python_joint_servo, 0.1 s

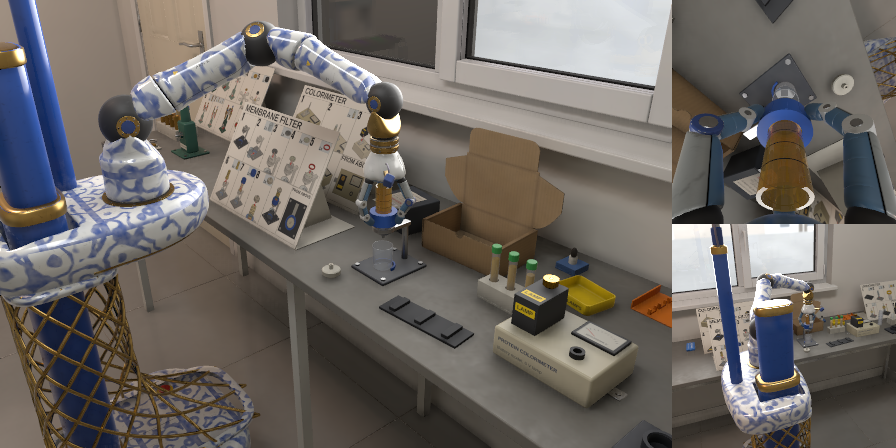R joints 15 62 -59 77 53 70 169, 447 -408 136, 0 -1 -100, -41 91 -1, 53, tips 0 -33 146, 30 17 146, -30 19 146. Torso joints 536. Base. Camera -352 -1303 689, 54 72 -43, 79 -61 -3
arm.servo_j([0.260, 1.083, -1.024, 1.339, 0.930, 1.217, 2.946])
arm.gripper.move(0.053)
arm.move_thumb(0.000, -0.033, 0.146)
arm.move_index(0.030, 0.017, 0.146)
arm.move_middle(-0.030, 0.019, 0.146)
torso.move(0.536)
base.move(0.000, 0.000, 0.000)

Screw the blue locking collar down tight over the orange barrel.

arm.servo_j([0.261, 1.084, -1.023, 1.336, 0.929, 1.219, 2.943])
arm.gripper.move(0.038)
arm.move_thumb(0.000, -0.016, 0.140)
arm.move_index(0.005, 0.005, 0.136)
arm.move_middle(-0.006, 0.002, 0.135)
